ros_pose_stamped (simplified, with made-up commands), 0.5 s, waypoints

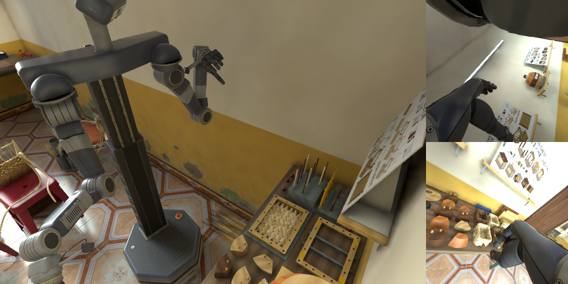R 580 -437 246, 25 -7 -97, 93 -27 25, 0, tips 15 36 124, 16 58 126, 6 44 74, -10 40 66, -21 39 60. L 279 317 601, 89 -2 -45, -35 59 -73, 96, tips 15 12 123, 21 -106 124, 4 -106 125, -13 -107 122, -28 -104 102. Base. Camera 964 -263 980, -62 48 -62, 64 77 -5
right_pose: {position: {x: 0.5796, y: -0.4374, z: 0.2462}, orientation: {x: 0.792, y: 0.597, z: 0.079, w: 0.101}}
right_gripper: {position: 0.0000}
right_thumb: {thumb_x: 0.0151, thumb_y: 0.0358, thumb_z: 0.1243}
right_index: {index_x: 0.0158, index_y: 0.0579, index_z: 0.1258}
right_middle: {middle_x: 0.0062, middle_y: 0.0435, middle_z: 0.0745}
right_ring: {ring_x: -0.0101, ring_y: 0.0403, ring_z: 0.0661}
right_little: {little_x: -0.0210, little_y: 0.0391, little_z: 0.0596}
left_pose: {position: {x: 0.2793, y: 0.3167, z: 0.6009}, orientation: {x: -0.382, y: 0.760, z: -0.248, w: 0.464}}
left_gripper: {position: 0.0960}
left_thumb: {thumb_x: 0.0150, thumb_y: 0.0120, thumb_z: 0.1231}
left_index: {index_x: 0.0211, index_y: -0.1057, index_z: 0.1242}
left_middle: {middle_x: 0.0040, middle_y: -0.1062, middle_z: 0.1253}
left_ring: {ring_x: -0.0125, ring_y: -0.1069, ring_z: 0.1215}
left_little: {little_x: -0.0281, little_y: -0.1044, little_z: 0.1022}
base: {forward: 0.0000, left: 0.0000, turn_left: 0.000}

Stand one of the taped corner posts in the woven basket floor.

right_pose: {position: {x: 0.5799, y: -0.4369, z: 0.2460}, orientation: {x: 0.792, y: 0.597, z: 0.079, w: 0.101}}
right_thumb: {thumb_x: 0.0152, thumb_y: 0.0355, thumb_z: 0.1243}
right_index: {index_x: 0.0163, index_y: 0.0573, index_z: 0.1255}
right_middle: {middle_x: 0.0062, middle_y: 0.0435, middle_z: 0.0750}
right_ring: {ring_x: -0.0101, ring_y: 0.0403, ring_z: 0.0664}
right_little: {little_x: -0.0207, little_y: 0.0392, little_z: 0.0598}
left_pose: {position: {x: 0.2797, y: 0.3171, z: 0.6008}, orientation: {x: -0.383, y: 0.759, z: -0.248, w: 0.464}}
base: {forward: 0.0196, left: 0.0133, turn_left: 0.271}
